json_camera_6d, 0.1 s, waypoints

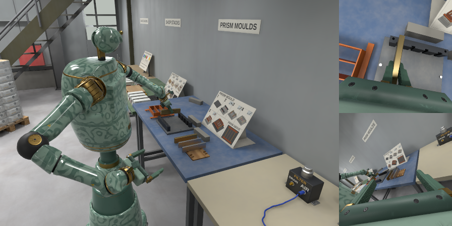R -78 206 971, 64 -24 73, 69 59 -41, 110. L 15 -15 1865, 46 74 50, 37 35 -86, 14. Base. Camera 807, 0 -92 -39
{"right": {"position": [-0.078, 0.206, 0.971], "rotation": [0.337, -0.768, -0.545, 0.691, 0.595, -0.410], "gripper": 0.110}, "left": {"position": [0.015, -0.015, 1.865], "rotation": [0.808, -0.577, 0.115, 0.373, 0.352, -0.859], "gripper": 0.014}, "base": [0.000, 0.000, 0.000]}

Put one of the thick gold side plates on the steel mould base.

{"right": {"position": [-0.079, 0.206, 0.970], "rotation": [0.342, -0.769, -0.540, 0.696, 0.593, -0.404], "gripper": 0.110}, "left": {"position": [0.015, -0.009, 1.866], "rotation": [0.809, -0.576, 0.117, 0.376, 0.354, -0.857], "gripper": 0.000}, "base": [0.000, 0.000, 0.000]}
